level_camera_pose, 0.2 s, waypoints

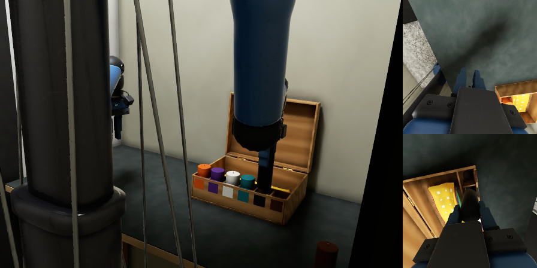R 211 344 964, 0 100 0, -50 0 -86, 43. L -277 325 1087, 0 100 0, 80 0 60, 18. Base. Camera 527, 1 27 96, 100 -4 0
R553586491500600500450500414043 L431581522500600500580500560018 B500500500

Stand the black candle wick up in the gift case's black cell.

R552587491500600501450501414034
